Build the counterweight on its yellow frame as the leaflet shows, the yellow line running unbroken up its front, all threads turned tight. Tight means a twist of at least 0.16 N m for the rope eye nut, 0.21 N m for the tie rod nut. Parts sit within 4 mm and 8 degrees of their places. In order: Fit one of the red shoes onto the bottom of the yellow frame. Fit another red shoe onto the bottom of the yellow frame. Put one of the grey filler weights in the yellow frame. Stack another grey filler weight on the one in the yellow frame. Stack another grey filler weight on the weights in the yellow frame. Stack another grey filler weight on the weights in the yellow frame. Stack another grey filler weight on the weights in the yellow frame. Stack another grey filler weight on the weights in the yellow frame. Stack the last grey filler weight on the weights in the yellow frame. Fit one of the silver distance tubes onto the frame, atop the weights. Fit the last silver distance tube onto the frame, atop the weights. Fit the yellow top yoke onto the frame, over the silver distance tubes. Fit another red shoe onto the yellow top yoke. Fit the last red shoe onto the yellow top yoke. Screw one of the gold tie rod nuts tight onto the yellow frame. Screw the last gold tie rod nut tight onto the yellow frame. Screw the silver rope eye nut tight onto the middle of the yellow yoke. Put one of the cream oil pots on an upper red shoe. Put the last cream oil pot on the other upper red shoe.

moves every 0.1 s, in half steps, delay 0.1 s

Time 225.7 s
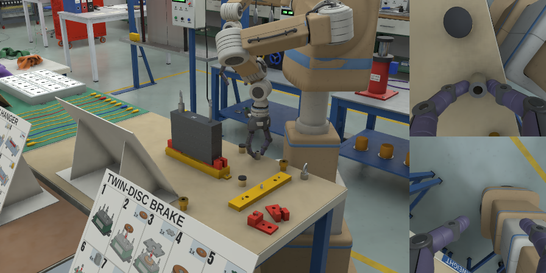C524 R527642718500600500600500495064t500481646i500562647e552544756 L544672601500600500587500550018t500518646i500483647e519570566

Lt500491496i500516493
Lt500487494i500521490
Lt500487494i500520491
Lt500486495
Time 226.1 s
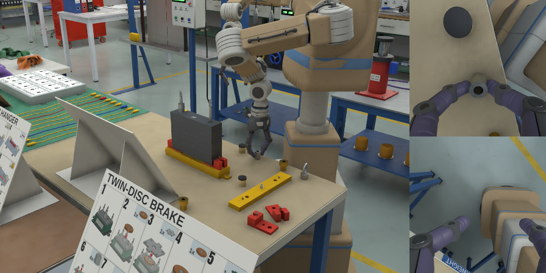C524 R527642718500600500600500495064t500481646i500562647e552544756 L544672601500600500587500550015t500517645i500485646e519570566

hold
hold
L502476498
L498450498
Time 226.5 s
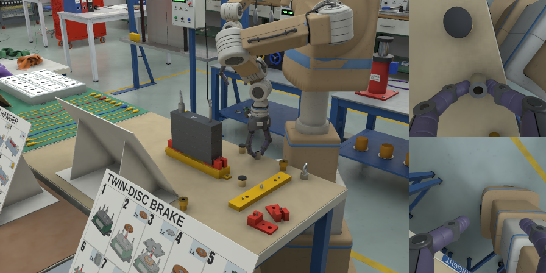C524 R527642718500600500600500495064t500481646i500562647e552544756 L544671601500600500587500550015t500516646i500485646e519568566

L491420492500496500500
L482398488500492500500
L467388481500484500500
L456390474498478500500
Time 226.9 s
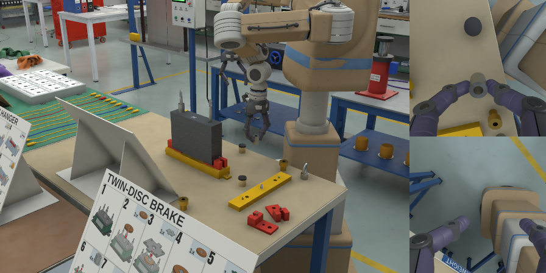C524 R527642718500600500600500495064t500481646i500562647e552544756 L540651599500600501583500555015t500516646i500485646e517552561

L449392471498472500500
L445392470500470500500
L444396465500468500500e527418430
L440398465498468498500e532424435
